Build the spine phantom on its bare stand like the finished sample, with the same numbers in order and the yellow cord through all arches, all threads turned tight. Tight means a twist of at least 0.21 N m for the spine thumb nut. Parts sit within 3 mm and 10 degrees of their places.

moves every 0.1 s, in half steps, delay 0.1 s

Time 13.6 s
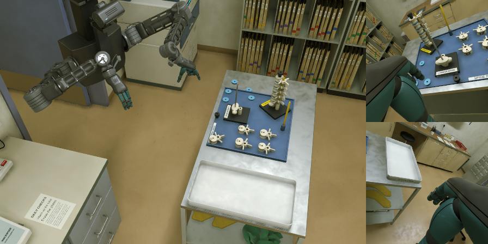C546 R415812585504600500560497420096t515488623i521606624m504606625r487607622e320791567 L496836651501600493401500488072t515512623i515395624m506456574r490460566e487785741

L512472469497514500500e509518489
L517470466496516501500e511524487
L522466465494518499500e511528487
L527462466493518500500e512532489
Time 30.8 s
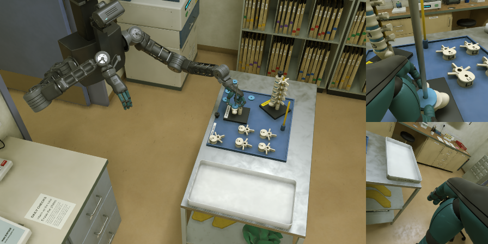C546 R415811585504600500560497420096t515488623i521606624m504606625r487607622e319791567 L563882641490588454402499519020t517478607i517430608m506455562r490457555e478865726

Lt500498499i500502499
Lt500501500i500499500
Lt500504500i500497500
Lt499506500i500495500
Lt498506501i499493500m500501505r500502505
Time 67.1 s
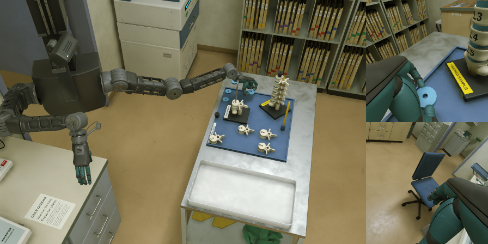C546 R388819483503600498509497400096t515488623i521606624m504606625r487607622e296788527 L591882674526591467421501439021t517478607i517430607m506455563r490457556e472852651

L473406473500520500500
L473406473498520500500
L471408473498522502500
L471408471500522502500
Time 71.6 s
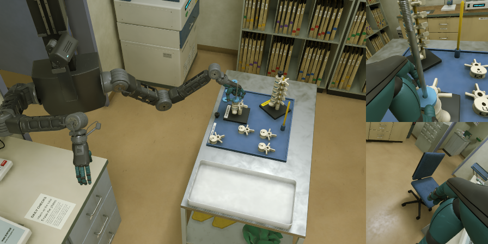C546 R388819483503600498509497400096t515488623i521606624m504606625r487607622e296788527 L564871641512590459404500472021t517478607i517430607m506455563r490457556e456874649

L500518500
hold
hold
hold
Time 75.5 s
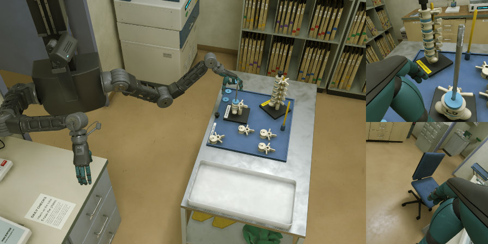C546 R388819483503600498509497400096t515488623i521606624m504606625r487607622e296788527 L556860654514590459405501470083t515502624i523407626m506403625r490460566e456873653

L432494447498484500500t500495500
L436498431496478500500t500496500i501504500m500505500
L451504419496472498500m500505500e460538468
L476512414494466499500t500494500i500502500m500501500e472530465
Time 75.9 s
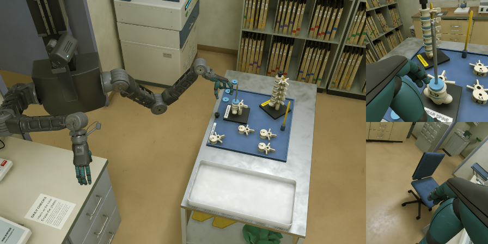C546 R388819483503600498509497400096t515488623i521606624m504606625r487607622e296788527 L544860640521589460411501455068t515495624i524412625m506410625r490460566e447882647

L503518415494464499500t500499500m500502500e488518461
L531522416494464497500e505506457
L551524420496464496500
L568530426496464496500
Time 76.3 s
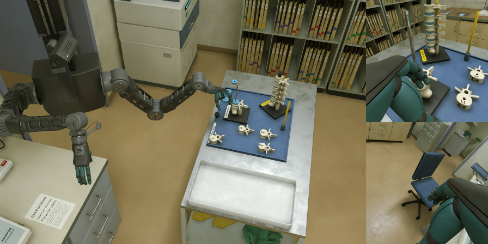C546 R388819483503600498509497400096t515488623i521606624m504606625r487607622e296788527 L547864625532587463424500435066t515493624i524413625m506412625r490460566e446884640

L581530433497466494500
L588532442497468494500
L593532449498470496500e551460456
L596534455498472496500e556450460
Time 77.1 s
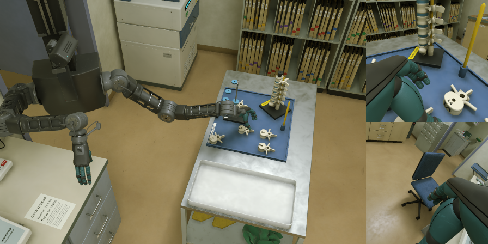C546 R388819483503600497509497400096t515488623i521606624m504606625r487607622e296788527 L587878603550584478459501409066t515493624i523413625m506412625r490460566e468864619

L542522495498490498500
L520514500
hold
hold
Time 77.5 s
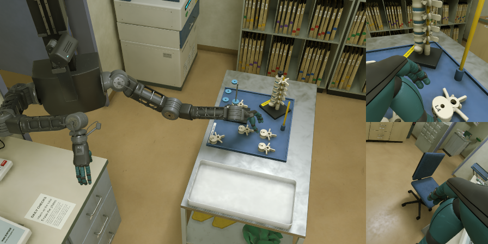C546 R388819483503600498509497400096t515488623i521606624m504606625r487607622e296788527 L592881603552583480463500407066t515493624i523413625m506412625r490460566e472858616

hold
hold
hold
L509514495
L521530490
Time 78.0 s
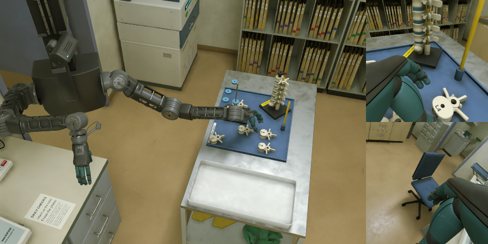C546 R388819483503600498509497400096t515488623i521606624m504606625r487607622e296788527 L592881603552583480463500407066t515493624i523413625m506412625r490460566e472858616

L531540487
L531542489500500498500
L523536491
L513528494
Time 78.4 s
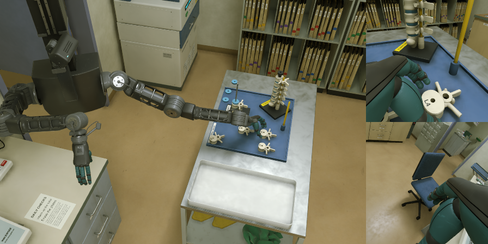C546 R388819483503600498509497400096t515488623i521606624m504606625r487607622e296788527 L598890600552583480463500407066t515493624i523413625m506412625r490460566e475850613

L506514499
hold
hold
hold
Lt500495500i500506500m500505500
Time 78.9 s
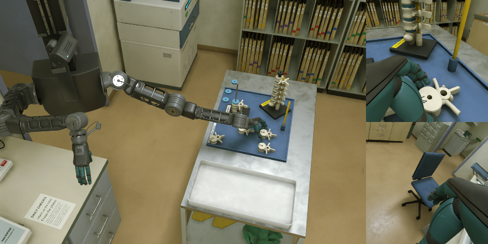C546 R388819483503600498509497400096t515488623i521606624m504606625r487607622e296788527 L600892600553583480463500407066t515493624i523413625m506412625r490460566e477846611

hold
Li500505500m500505500
Lt500496500i500505500m500505500
Lt500496500i500505500m500505500
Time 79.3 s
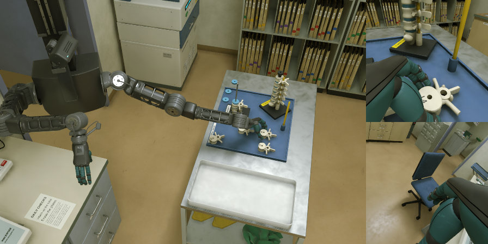C546 R388819483503600498509497400096t515488623i521606624m504606625r487607622e296788527 L600892600553583480463500407054t515488624i523420625m506418625r490460566e477846611

Lt500496500i500505500m500505500
Lt500496500i500505500m500505500
Lt500496500i500505500m500505500
Lt500501500i500499500m500505500
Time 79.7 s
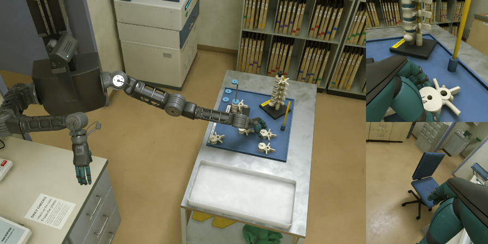C546 R388819483503600498509497400096t515488623i521606624m504606625r487607622e296788527 L600892600553583480463500407045t515485625i524425625m506424625r490460566e477846611

Lt500498500i500501500m500501500
Lt500491499i500503499m500502499r500500499
Lt501485498i500507499m500504498r500500497
Lt501485498m500506498
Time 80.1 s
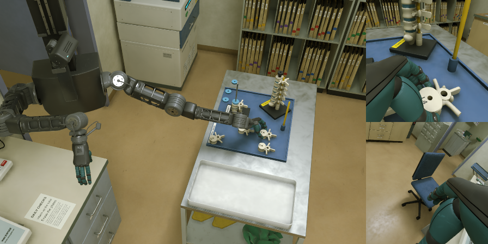C546 R388819483503600498509497400096t515488623i521606624m504606625r487607622e296788527 L600892600552583480463500407044t515484624i524425625m506425625r490459565e477846611

Lt501485498i499508499m500508498r500500497
Lr500500497
hold
Li499508499r500500497
L500498500
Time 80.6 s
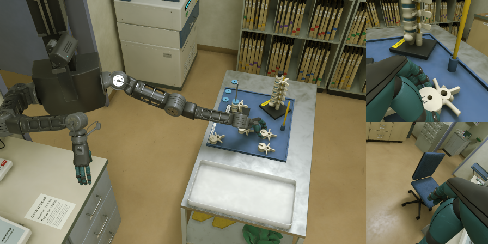C546 R388819483503600498509497400096t515488623i521606624m504606625r487607622e296788527 L600892600552583480463500407043t515483624i524426625m506426625r490459560e477846611

L500482500r500499497
L500464502
L495440511500502500500
L489424523r500499498
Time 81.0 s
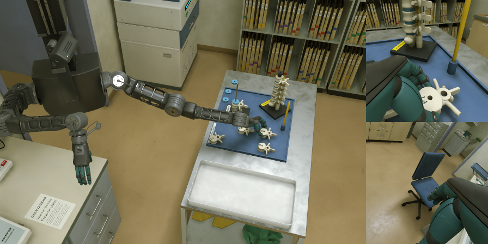C546 R388819483503600498509497400096t515488623i521606624m504606625r487607622e296788527 L599887600552583479463500407043t515483624i524426625m506426625r490459557e476848612

L480414540500504500500
L478410553500504500500
L475408561500504500500
L473408563500504500500
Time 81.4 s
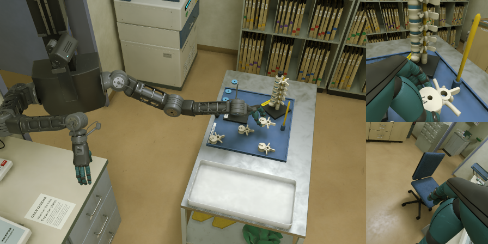C546 R388819483503600498509497400096t515488623i521606624m504606625r487607622e296788527 L595869609552583478461500408043t515483624i524426625m506426625r490458556e474855620

L473410565500506500500
L473412565
L471412566500504500500
L469412566e507488527
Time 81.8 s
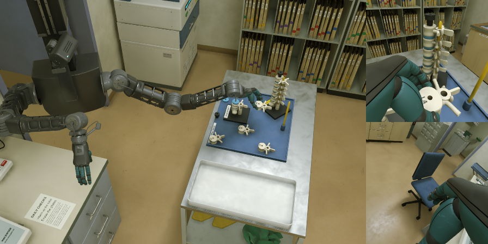C546 R388819483503600498509497400096t515488623i521606624m504606625r487607622e296788527 L589850623551583476458500409043t515483624i524426625m506426625r490458556e475855625

L465414568500504500500e507486527
L461418569e507486523
L455424569500502500500
L449432568500502500500
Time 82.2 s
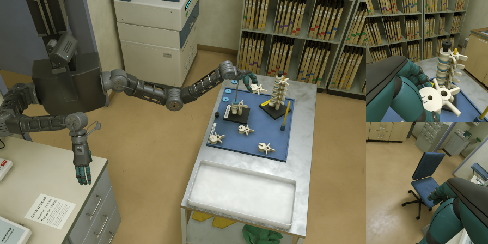C546 R388819483503600498509497400096t515488623i521606624m504606625r487607622e296788527 L582834636551582475455500411043t515483624i524426625m506426625r490458556e476853629

L443446565502504500500
L440462557
L450482542
L465492526
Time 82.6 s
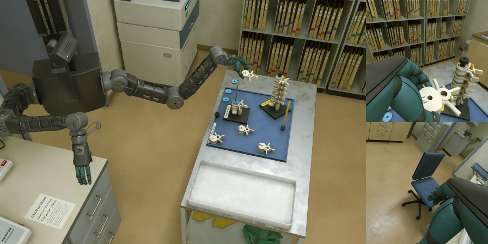C546 R388819483503600498509497400096t515488623i521606624m504606625r487607622e296788527 L569822650551582474453501411043t515483625i524426625m506426625r490458556e475854632

L481500512
hold
hold
hold
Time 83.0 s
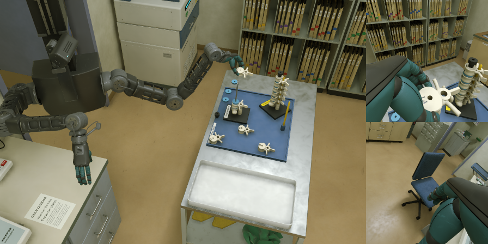C546 R388819483503600498509497400096t515488623i521606624m504606625r487607622e296788527 L565822653550583474454501411043t515483625i524426625m506426625r490458556e475855632

L497500488
L493502475
L488504461498500498500e492514497
L487506457
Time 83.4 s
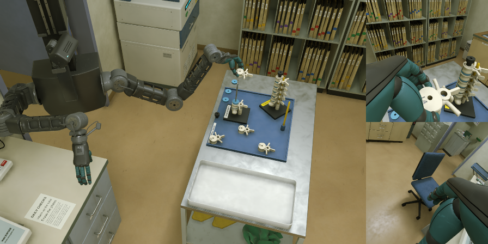C546 R388819483503600498509497400096t515488623i521606624m504606625r487607622e296788527 L564822648551582474454501411043t515483624i524426625m506426625r490458556e474856631

L490506467
L494506479
L497506488
L500508496
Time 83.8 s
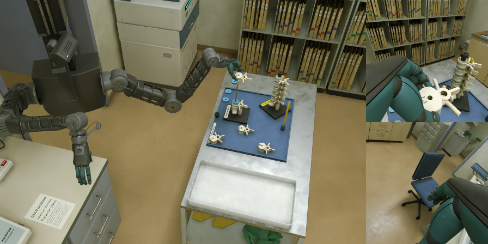C546 R388819483503600498509497400096t515488623i521606624m504606625r487607622e296788527 L563823643551582474454501411043t515483625i524426625m506426625r490458556e473858630

L500508500500500498500
L500508502
L500508502
L500508500
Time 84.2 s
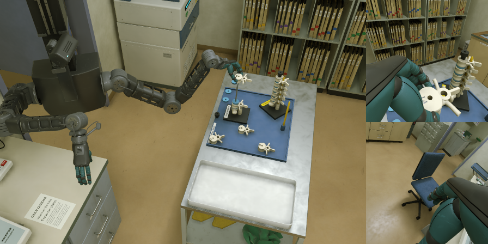C546 R388819483503600498509497400096t515488623i521606624m504606625r487607622e296788527 L563825643552581474454501411043t515483625i524426625m506426625r490458556e472860630

L500506500
hold
hold
hold
L500508500m500506499r500499500
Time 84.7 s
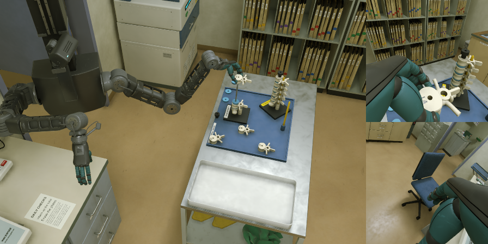C546 R388819483503600498509497400096t515488623i521606624m504606625r487607622e296788527 L563826643552581474454501411043t515483624i524426625m506426625r490458556e471860629

L500520500
L500540498
L500556500
L500570500
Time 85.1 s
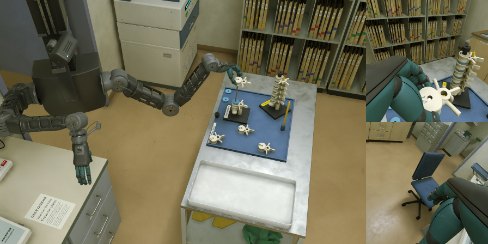C546 R388819483503600498509497400096t515488623i521606624m504606625r487607622e296788527 L563832642552581474454501411043t515483624i524426625m506425625r490457556e469863629

L500576500e464544498
L500578500e462544500
L500578500t502485497e462540498
L500576500e461536494
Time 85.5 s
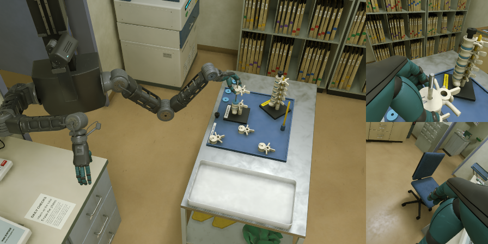C546 R388819483503600498509497400096t515488623i521606624m504606625r487607622e296788527 L563848643552581474454501411043t515483624i524426625m506425625r490457556e462872628

L500572500e465532496
L500556500e473524497
L500538500e482516498
L500524500e488508499
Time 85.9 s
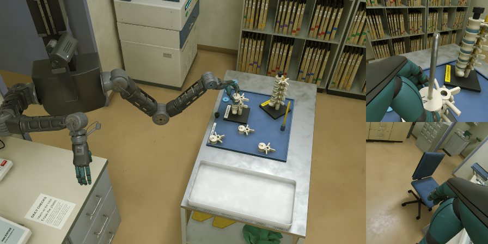C546 R388819483503600498509497400096t515488623i521606624m504606625r487607622e296788527 L563862643552581474454501411043t515483624i524425625m506425625r490457556e454880627

L500518500
L500508500
hold
hold
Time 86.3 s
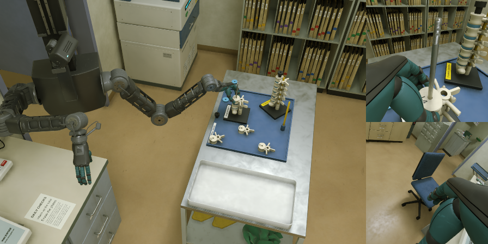C546 R388819483503600498509497400096t515488623i521606624m504606625r487607622e296788527 L563864643552581474454501411044t516483624i524425625m506425625r490457556e453880627

Lt501492499i499504499m500503499
Lt500501500i500501500m500501500
Lt500502500i500498500m500498500
Lt500504500i500496500m500496500
Lt500509500i500488500m500488500r500501502
Lt500510500i500489500m500489500r500501505
Lt500506500r500501505
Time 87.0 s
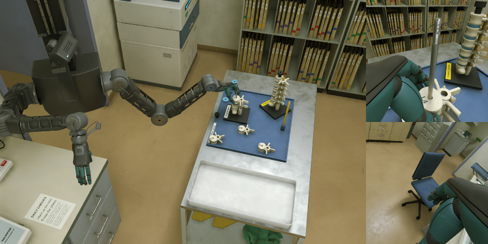C546 R388819483503600498509497400096t515488623i521606624m504606625r487607622e296788527 L563864643552581474454501411059t515490624i524417626m506417626r490457557e453880627

Lr500501505
Lr500501505
Lt500499500r500501504
L496496502r500501503
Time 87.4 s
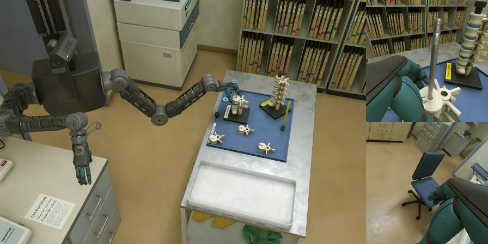C546 R388819483503600498509497400096t515488623i521606624m504606625r487607622e296788527 L563864643552581474454501411067t515494624i524412626m506413625r490459564e453880627

L487490508
L477482513
L472476515
L464472518
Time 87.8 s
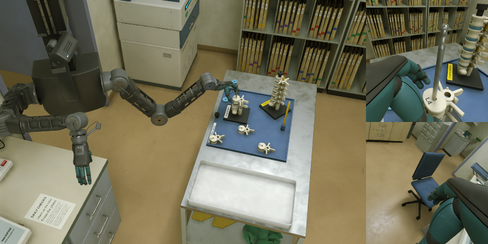C546 R388819483503600498509497400096t515488623i521606624m504606625r487607622e296788527 L560862644552581474454501411066t515494624i524412626m506413625r490460566e452881627

L452464523
L451464526
L460472521
L475484513
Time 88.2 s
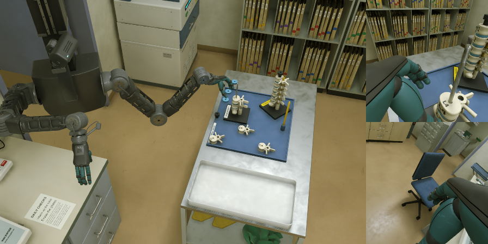C546 R388819483503600498509497400096t515488623i521606624m504606625r487607622e296788527 L551855649552581474454501411066t515494624i524412626m506413625r490460566e451882628

L491492505
L498498502
hold
hold
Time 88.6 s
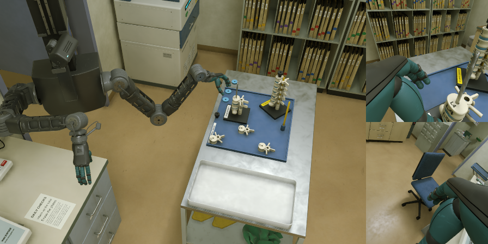C546 R388819483503600498509497400096t515488623i521606624m504606625r487607622e296788527 L548853650552581474454501411066t515494624i524412626m506413625r490460566e451882628

Lt500501500m500501500
Lt500504501i498495501m500513496
Lt500511500i495488500m499534480
Lt500515499i494485498m500539462
Lt500514498i494488497m501528459
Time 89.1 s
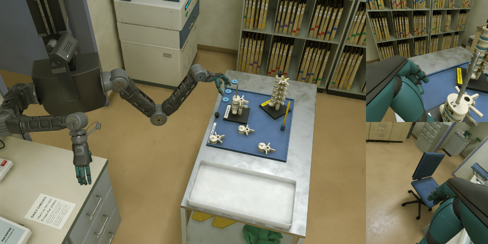C546 R388819483503600498509497400096t515488623i521606624m504606625r487607622e296788527 L548853650552581474454501411065t515501625i520403626m505438613r490460566e451882628

hold
hold
Lm500501494
Lm500500496
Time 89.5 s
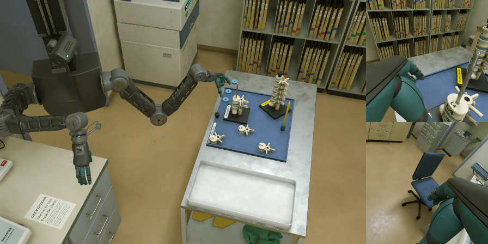C546 R388819483503600498509497400096t515488623i521606624m504606625r487607622e296788527 L548853650552581474454501411072t515513623i516394623m506457578r490460566e451882628

hold
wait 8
L500502502t500499500i499502501
L504508514500502500500t500488501i499518499
L508516531t500487501i500518497e498502516
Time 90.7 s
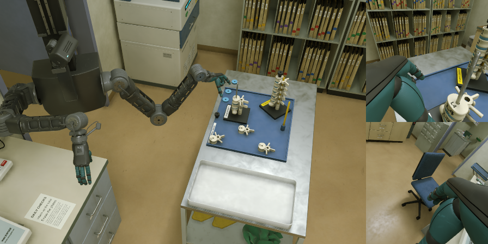C546 R388819483503600498509497400096t515488623i521606624m504606625r487607622e296788527 L548853651552581474453501412070t515511623i515396624m506457575r490460566e451882628

L514528551500504502500t500487499i500514494e499500524
L520536568502506504500t500489493i501512484
L523540580502508504500t501487486i500505492
L526544588502510504500t500489485i500503493
